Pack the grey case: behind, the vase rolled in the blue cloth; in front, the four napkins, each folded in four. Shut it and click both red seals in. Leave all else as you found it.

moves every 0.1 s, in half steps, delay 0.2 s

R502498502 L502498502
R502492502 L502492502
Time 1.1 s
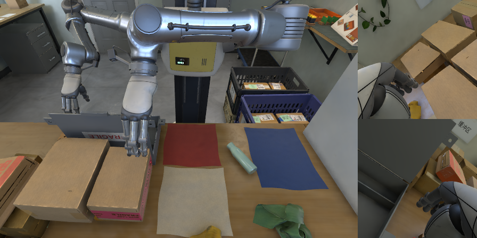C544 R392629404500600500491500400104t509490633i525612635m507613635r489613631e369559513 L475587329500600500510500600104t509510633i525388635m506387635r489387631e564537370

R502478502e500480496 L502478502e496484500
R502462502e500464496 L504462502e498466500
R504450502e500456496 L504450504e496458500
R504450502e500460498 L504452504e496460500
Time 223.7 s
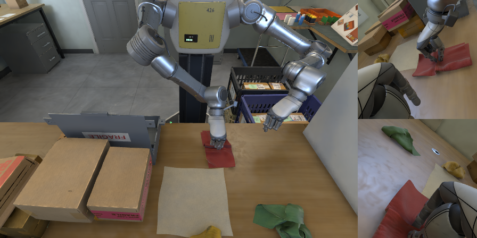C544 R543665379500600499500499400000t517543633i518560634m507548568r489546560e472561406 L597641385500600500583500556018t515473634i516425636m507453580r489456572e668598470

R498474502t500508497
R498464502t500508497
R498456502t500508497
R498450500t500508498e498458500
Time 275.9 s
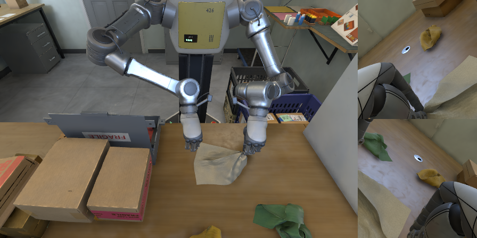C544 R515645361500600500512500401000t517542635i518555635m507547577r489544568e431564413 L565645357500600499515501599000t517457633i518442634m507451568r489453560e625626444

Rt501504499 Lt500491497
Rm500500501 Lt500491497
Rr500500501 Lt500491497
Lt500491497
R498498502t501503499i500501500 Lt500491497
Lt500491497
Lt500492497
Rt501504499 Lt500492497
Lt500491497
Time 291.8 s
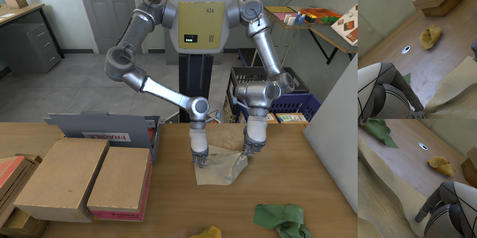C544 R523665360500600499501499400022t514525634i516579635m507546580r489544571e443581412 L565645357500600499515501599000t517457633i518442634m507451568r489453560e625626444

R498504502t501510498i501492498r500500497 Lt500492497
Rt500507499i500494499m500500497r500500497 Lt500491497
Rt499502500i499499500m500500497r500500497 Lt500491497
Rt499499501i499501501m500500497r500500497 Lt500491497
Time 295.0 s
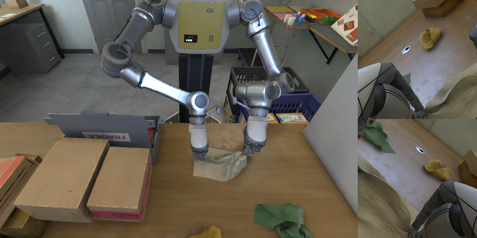C544 R521657360500600499501499400000t517543633i518559634m507549568r489546561e440575411 L565645357500600499515501599000t517457633i518442634m507451568r489453560e625626443

R484454504t500510497e482464500 L500492504t500491497
R488452504t501510497i502490497 L500490504t500491497
R490450508t501510496 L500480508t500491497
R494448512t501510496 L502468514t500492497
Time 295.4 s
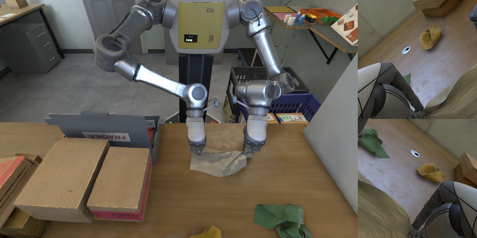C544 R519648360500600499501499400000t517544633i518560634m507549568r489546561e436567411 L565644357500600499515501599000t517457633i518442634m507451568r489453560e625625443

R496450516t500511496i501489496 L502460522t500492497
R498456520t501511496 L502458528t500491497
R500464524t501511496 L502464530t500491497
R500472530t501511496e500478498 L502472532t500491497
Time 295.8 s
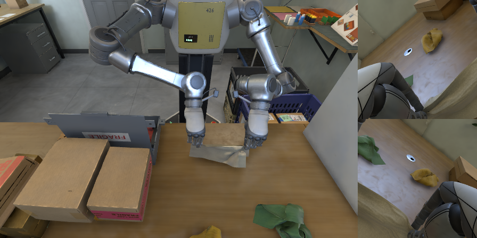C544 R517637363500600499501499400000t517543633i518559634m507549568r489546561e433561412 L565637360500600499515501599000t517457633i518442634m507451568r489453560e626624443

R502476536t501511496 L502478538t500491497
R502478542t501511496 L504482546t500492497
R504484546t501511496 L504486546t500492497
R504490546t501511496 L502488544t500491497
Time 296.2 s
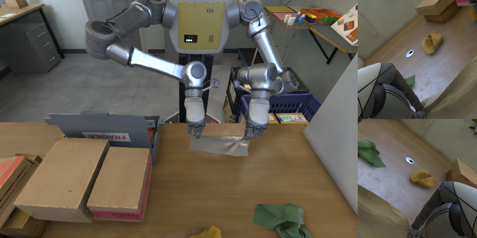C544 R518631370500600499501499400000t517543633i518559634m507549568r489546561e432557412 L566631367499600499515501599000t517457633i518442634m507451568r489453560e628625445

R502494538t501511496 L502492538t500491498
R500498528t501511496 L500496528t500491497
R500498516502500500500t501511496 L500498516t500492497
Rt501511496 Lt500492497
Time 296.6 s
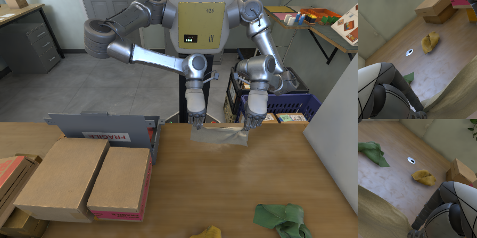C544 R519629378500600499501499400000t517543633i518559634m507549568r489546561e432557412 L567630376500600499515501599000t517457633i518441634m507451568r489453560e630626448

R500498502t501511496 Lt500492497
Rt501511496 Lt500492497
Rt501511496 Lt500492497
Rt501511496 Lt500491497
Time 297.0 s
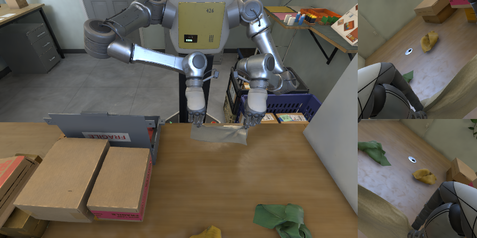C544 R519629379500600499501499400000t517543633i518559634m507549568r489546561e432557412 L567630377500600499515501599000t517457633i518441634m507451568r489453560e630626448

Rt501511496 Lt500491497
Rt501511496 Lt500491497
Rt501511496 Lt500491497
Rt501511496 Lt500491497
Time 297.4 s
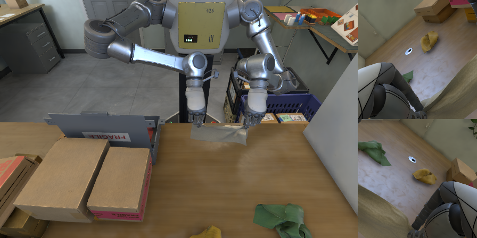C544 R519629379500600500501500400000t517543633i518559634m507549568r489546561e432557412 L567630377500600499515501599000t517457633i518441634m507451568r489453560e630626448

Rt501511496 Lt500491497
Rt501511496 Lt500491497
Rt501511496 Lt500491497
R498500498t501511496 L498498498t500491497
R498500486t501511496e504494496 L498498486t500491497
R496498472t501511496 L496498472t500491497
R496498458t501511496 L496498458t500491497
R494498446t501511496 L494500446t500491497
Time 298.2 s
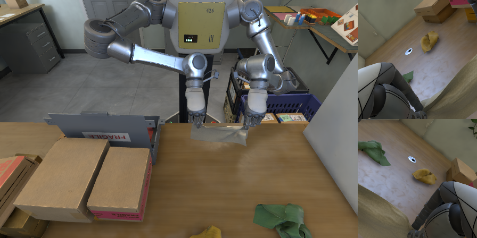C544 R519630377500600500501500400000t517543633i518559634m507549568r489546561e432556412 L567630375500600499515501599000t517457633i518441634m507451568r489453560e629625446

R494498438t501511496 L494500438t500491497
R494498436t501511496e510498496 L494500438t500491497
R494500440t501511496e512498494 L496502440t500491497
R494500444t501511496e512502494 L496502444t500491497
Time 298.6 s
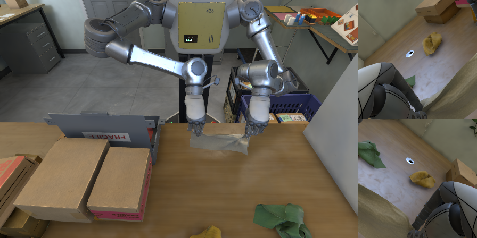C544 R517630365500600500501500400000t517543633i518559634m507549568r489546561e433556412 L565630363500600500515500599000t517457633i518441634m507451568r489453560e626622440

R494502448t501511496e514504494 L494504446t500491497
R494502448t501511496 L494504446t500491497
R494506450t501511496 L496506448t500492497
R496510456t501511496 L496510454t500492497
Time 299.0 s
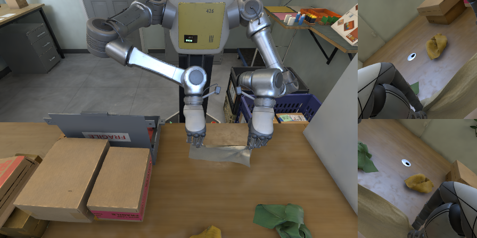C544 R516630352500600500501500400000t517543633i518559634m507549568r489546561e436556411 L564631350500600500515500599000t517457633i518441634m507451568r489453560e621618434

R496510466t501511496 L496510462t500491497
R498512482t501511496 L498512480t500491497
R500514500t501511496 L500514502t500491497
R500516518t501511496 L502516518t500491497
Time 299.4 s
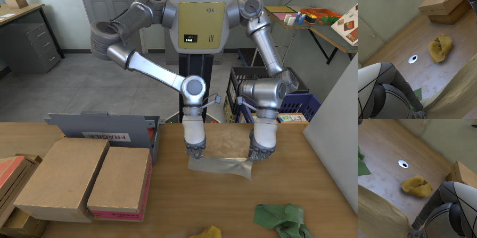C544 R515633343500600500501500400000t517543633i518559634m507549568r489546561e438558410 L563634340500600500515500599000t517457633i518441634m507451568r489453560e618616430

R500518530t501511496 L502518532t500491497
R502518538t501511496e496512502 L502516540t500491497
R502514542t501511496e494508502 L504514544t500491497
R502510544t501511496e494508502 L504510544t500491497e518516524
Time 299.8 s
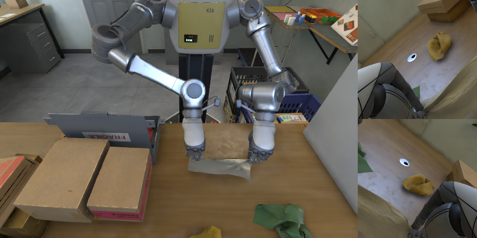C544 R516637347500600500501500400000t517543633i518559634m507549568r489546561e437561411 L564638344500600499515501599000t517457633i518441634m507451568r489453560e620620435

R504508546t501511496 L502510546t500491497e518514524
R504508542t501511496 L502508542t500491497
R502512538t501511496 L502512538t500491497
R502512528t501511496 L502512528t500491497
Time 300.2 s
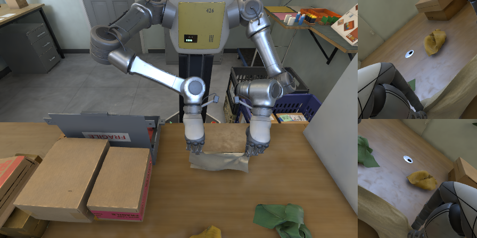C544 R517640356500600499501499400000t517543633i518559634m507549568r489546561e435563411 L564640354500600499515501599000t517457633i518441634m507451568r489453560e624624441

R500512520t501511496 L502512522t500491497
R500510516t501511496 L502510516t500491497
R500508510t501511496 L500506510t500491497
R500504506t501511496 L498502506t500491497
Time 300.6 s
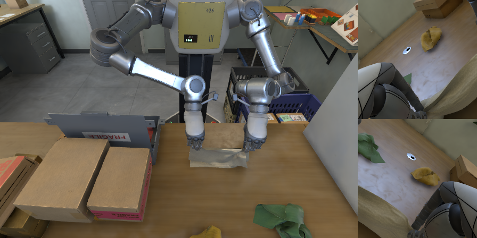C544 R517642361500600499501499400000t517543633i518559634m507549568r489546561e434565412 L565643359500600499515501599000t517457633i518441634m507451568r489453560e626626445

Rt501511496 Lt500491497
Rt501511496 L500500502t500491497
Rt501511496 Lt500491497
Rt501511496 L500498502t500491497
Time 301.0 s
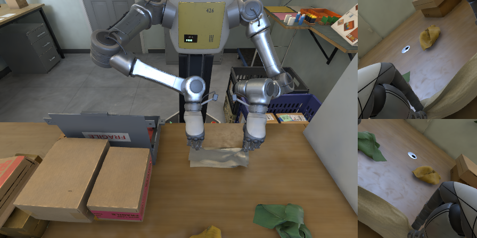C544 R517643362500600499501499400000t517543633i518559634m507549568r489546561e434566412 L565644360500600499515501599000t517457633i518441634m507451568r489453560e626627446

Rt501511496 Lt500491497
Rt501511496 Lt500491497
Rt501511496 Lt500491497
Rt501511496 L500492500t500491497
Rt501511496 L500486498t500491497
Rt501511496 L498478494t500491497
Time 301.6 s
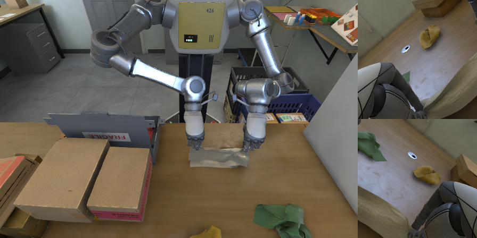C544 R517643362500600500501500400000t517543633i518559634m507549568r489546561e434566412 L565644360500600499515501599000t517457633i518441634m507451568r489453560e626627445

Rt501511496 L498472490t500491497
Rt501511496 L498468486t500491497
Rt501511496 L498470484t500491497
Rt501511496 L496472482t500491497
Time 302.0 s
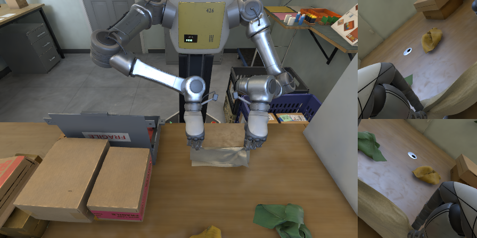C544 R517643362500600500501500400000t517543633i518559634m507549568r489546561e434566412 L565639358500600499515501599000t517457633i518441634m507451568r489453560e625624442

Rt501511496 L498476482t500491497
R500498504t501511496 L500484490t500491497
R500498506t501511496 L500496502t500491497
R500498512t501511496 L500506520t500491497
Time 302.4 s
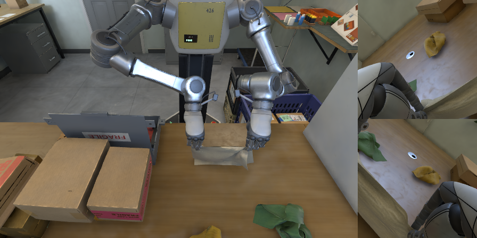C544 R517643362500600500501500400000t517543633i518559634m507549568r489546561e434566412 L565634354500600499515501599000t517457633i518441634m507451568r489453560e624621438

R500496518t501511496 L502516536t500491497
R500496520t501511496 L504518544t500492497
R500498520t501511496 L504516546t500492497
R500498520t501511496e500498500 L502516546t500491497
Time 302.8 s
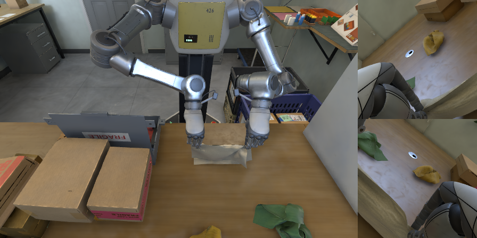C544 R517643365500600499501499400000t517543633i518559634m507549568r489546561e434566412 L565637360500600499515501599000t517457633i518441634m507451568r489453560e626624443

R502496520t501511496e504494498 L502516546t500491497
R502494520t501511496 L502514542t500491497
R502494518t501511496 L502514536t500491497
R500496514t501511496 L502514528t500491497
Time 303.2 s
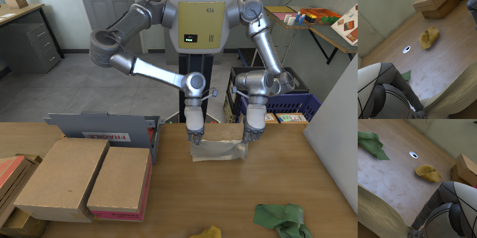C544 R518643369500600499501499400000t517543633i518559634m507549568r489546561e434565412 L566641369500600499515501599000t517457633i518441634m507451568r489453560e628628450

R498496512t501511496 L500512522t500491497
R498496510t501511496 L500508514t500491497
R500496506t501511496 L500506510t500491497
Rt501511496 Lt500491497
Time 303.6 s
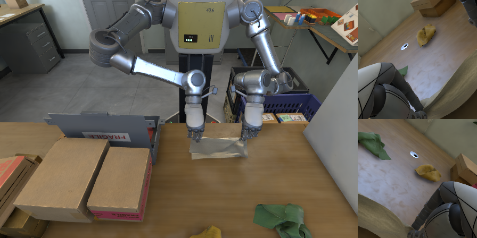C544 R518642371500600499501499400000t517543633i518559634m507549568r489546561e433565412 L566644374500600499515501599000t517457633i518441634m507451568r489453560e629631454

Rt501511496 Lt500491497
Rt501511496 Lt500491497
Rt501511496 Lt500491497
Rt501511496 Lt500491497
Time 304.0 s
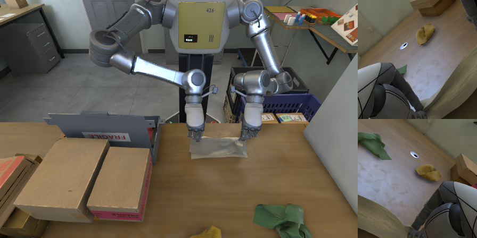C544 R518642371500600500501500400000t517543633i518559634m507549568r489546561e433565412 L567644374500600499515501599000t517457633i518441634m507451568r489453560e630631454

Rt501511496 Lt500491497
Rt501511496 Lt500491497
R498498498t501511496 L498498500t500491497
R498498494t501511496 L498500498t500491497
R498498490t501511496 L498500494t500491497
R498498488t501511496 L500500492t500491497
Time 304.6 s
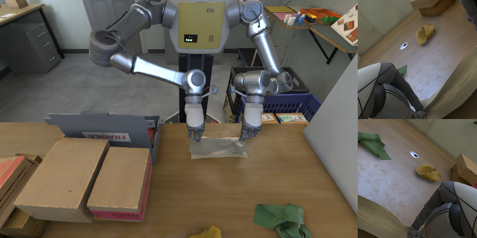C544 R518642370500600500501500400000t517543633i518559634m507549568r489546561e433565412 L566644374500600499515501599000t517457633i518441634m507451568r489453560e629631454

R498498484t501511496 L500500490t500491497
R498500482t501511496 L498500490t500492497
R498500482t501511496 L498498490t500492497
R498498484t501511496 L498498490t500491497
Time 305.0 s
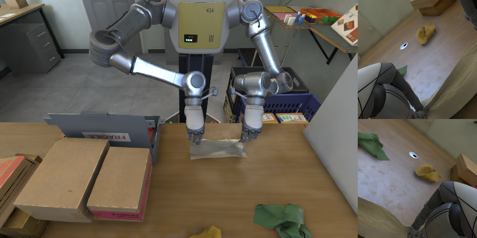C544 R518642367500600500501500400000t517543633i518559634m507549568r489546561e434565412 L566645371500600499515501599000t517457633i518441634m507451568r489453560e629630453

R496498486t501511496 L498498490t500491497
R498498488t501511496 L498500494t500491497
R498498490t501511496 L500498496t500491497
R498498494t501511496 L500498498t500491497
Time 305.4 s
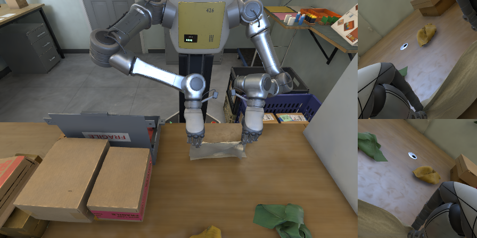C544 R517642363500600500501500400000t517543633i518559634m507549568r489546561e434565412 L566645369500600499515501599000t517457633i518441634m507451568r489453560e628630451

Rt501511496 Lt500491497
Rt501511496 Lt500491497
Rt501511496 Lt500491497
Rt501511496 Lt500491497
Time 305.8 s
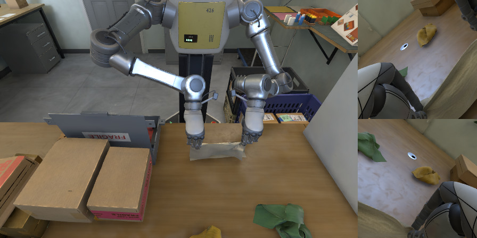C544 R517642362500600500501500400000t517543633i518559634m507549568r489546561e434565412 L566645369500600499515501599000t517457633i518441634m507451568r489453560e628630451

Rt501511496 Lt500491497
Rt501511496 Lt500491497
Rt501511496 Lt500491497
Rt501511496 Lt500491497
Rt501511496 Lt500491497
R500500502t501511496 Lt500491497
Rt501511496 L500500506t500491497
R500504504t501511496e506500498 L500500510t500491497
R500506504t501511496e506502498 L500502512t500491497
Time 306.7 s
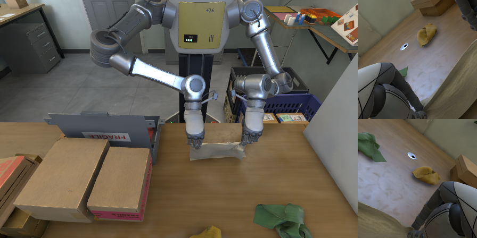C544 R517643362500600500501500400000t517543633i518559634m507549568r489546561e434566412 L566645369500600499515501599000t517457633i518441634m507451568r489453560e628630452

R498508506t501511496e502506500 L500504514t500492497
R498512508t501511496 L500506516t500492497
R500514514t501511496 L500508518t500491497
R500514520t501511496 L502514520t500491497e510504514
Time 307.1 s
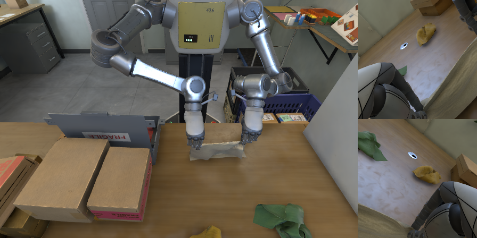C544 R517644363500600500501500400000t517543633i518559634m507549568r489546561e434566412 L566646371500600499515501599000t517457633i518441634m507451568r489453560e629631454

R500516522t501511496 L502516522t500491497
R502518524t501511496 L502514522t500491497
R502520526t501511496 L502516520t500491497
R500520526t501511496 L502518520t500491497
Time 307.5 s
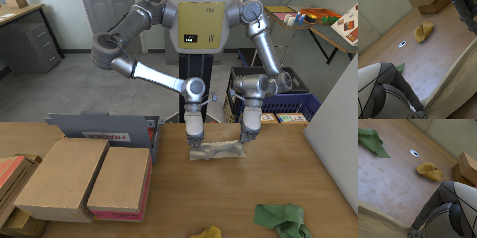C544 R518648367500600499501499400000t517543633i518559634m507549568r489546561e434570412 L566649375500600499515501599000t517457633i518441634m507451568r489453560e630632458

R500520526t501511496 L500518522t500491497
R500522528t501511496e504516502 L500518522t500491497
R500522528t501511496e504516502 L500518520t500491497
R502520526t501511496e504518502 L502520520t500491497
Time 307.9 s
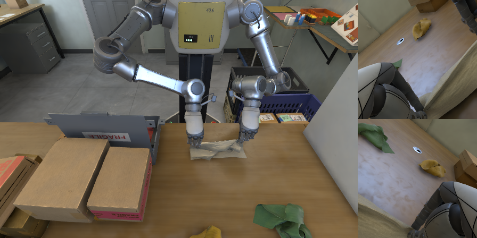C544 R518653372500600500501500400000t517543633i518559634m507549568r489546561e434574413 L567653379500600499515501599000t517457633i518441634m507451568r489453560e631634462

R502520526t501511496e506518502 L502520520t500491497
R502520528t501511496 L500516518t500491497
R502518528t501511496 L500516518t500491497
R500518526t501511496 L500518518t500491497
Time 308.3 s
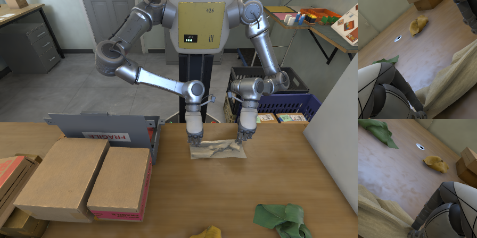C544 R519658377500600499501499400000t517543633i518559634m507549568r489546561e435577414 L567658383500600499515501599000t517457633i518441634m507451568r489453560e632636467

R500516522t501511496 L500518516t500491497
R502514520t501511496 L500514514t500491497
R500510516t501511496 L500510510t500491497
R500508512t501511496 L500506508t500491497
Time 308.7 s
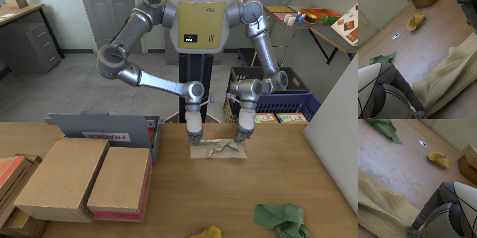C544 R519662382500600499501499400000t517543633i518559634m507549568r489546561e435581415 L568662386500600499515501599000t517457633i518441634m507451568r489453560e632638471

R500504508t501511496 L500502504t500491497
Rt501511496 Lt500491497
Rt501511496 Lt500491497
Rt501511496 L500498502t500491497
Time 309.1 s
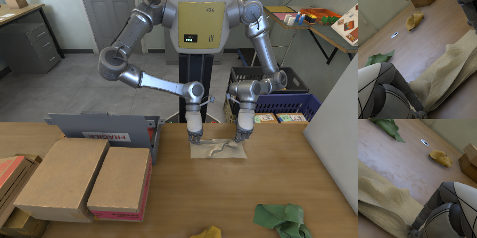C544 R519663384500600499501499400000t517543633i518559634m507549568r489546561e435583415 L568663387500600499515501599000t517457633i518441634m507451568r489453560e633638472

Rt501511496 Lt500491497
R498496500t501511496 L500494498t500491497
R498494496t501511496 L498490494t500491497
R498492492t501511496 L498484490t500491497
R498488488t501511496 L498480486t500491497
R498484486t501511496 L496474480t500491497
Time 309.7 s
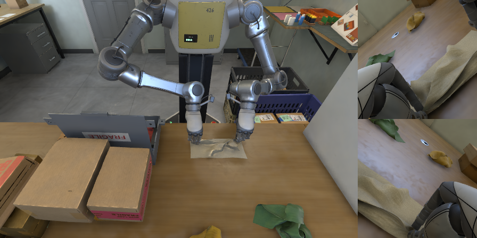C544 R519663383500600500501500400000t517543633i518559634m507549568r489546561e435582415 L568662386500600499515501599000t517457633i518441634m507451568r489453560e632637470

R498482484t501511496e502480494 L496470476t500491497
R498480482t501511496 L496468476t500491497
R498478480t501511496 L496466474t500491497
R496480480t501511496 L494464472t500491497
